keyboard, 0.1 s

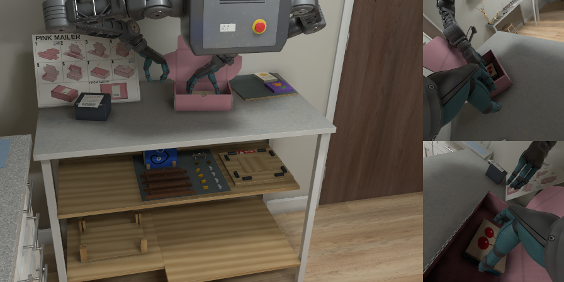R -6 780 1896, 1 100 1, -100 1 -8, 96, tips 15 -13 122, 21 106 123, 4 106 124, -12 107 121. L -203 708 1849, 0 100 1, -99 0 -11, 32, tips 15 -23 124, 21 -71 125, 4 -70 125, -13 -71 122. Base. Camera 1732, 2 47 88, 100 -4 0

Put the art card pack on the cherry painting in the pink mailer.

R> d11 r16 w1 thumb 0 2 1 index 0 -2 1 middle 0 -5 1 ring 0 -2 0
